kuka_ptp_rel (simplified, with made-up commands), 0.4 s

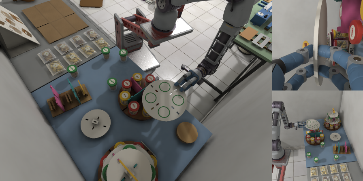R joints -1 51 122 -100 91 -6, 771 -241 953, 18 -98 4, 1 -4 -100, 0, tips 18 -8 146, 18 6 143, -18 6 144, -18 -9 146. Torso joints 399. Base. Camera 971 -628 1543, -41 28 -87, 47 88 7

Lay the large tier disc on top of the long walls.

PTP_REL {A1 5.71, A2 -0.67, A3 13.10, A4 -5.83, A5 4.06, A6 11.90}
SET_index({index_x 0.0, index_y 0.1, index_z 1.0})
SET_middle({middle_x 0.0, middle_y 0.1, middle_z 1.0})
SET_ring({ring_x 0.0, ring_y 0.0, ring_z -1.0})
